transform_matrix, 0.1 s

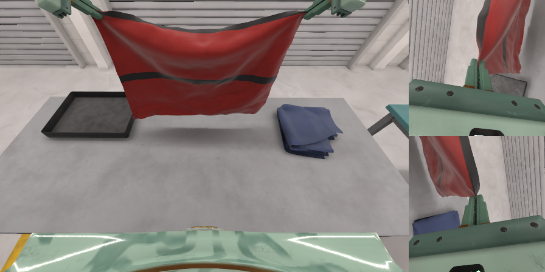R 669 -309 1322, 59 34 -73, 78 1 63, 3. L 671 316 1323, 57 -42 -71, -77 4 -64, 2. Base. Head 0 54. Camera 104 0 1492, 58 0 -81, 0 -100 0
right matrix: -0.219 0.777 0.590 0.669 0.940 0.007 0.340 -0.309 0.261 0.629 -0.733 1.322; gripper: 0.003
left matrix: -0.298 -0.768 0.566 0.671 -0.906 0.041 -0.422 0.316 0.301 -0.639 -0.708 1.323; gripper: 0.002
base: 0.000 0.000 0.000
head: -0.001 0.948

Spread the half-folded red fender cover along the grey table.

right matrix: -0.218 0.780 0.587 0.671 0.940 0.006 0.340 -0.311 0.262 0.626 -0.735 1.314; gripper: 0.000
left matrix: -0.297 -0.771 0.564 0.672 -0.906 0.041 -0.422 0.319 0.302 -0.636 -0.710 1.314; gripper: 0.000
base: 0.000 0.000 0.001
head: 0.001 0.948
